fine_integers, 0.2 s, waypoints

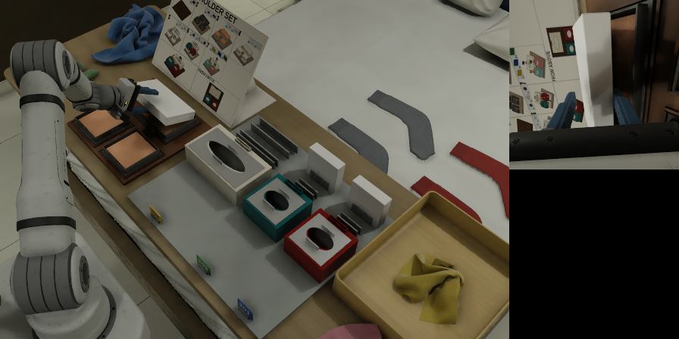R 563 501 83, 82 1 -58, -58 -1 -82, 51. Camera 32 -579 1145, 43 49 -76, 76 -66 0
56251,50127,8316,-16559,16290,-8461,5133

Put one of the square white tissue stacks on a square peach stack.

55637,50094,6904,-16548,16265,-8462,5127
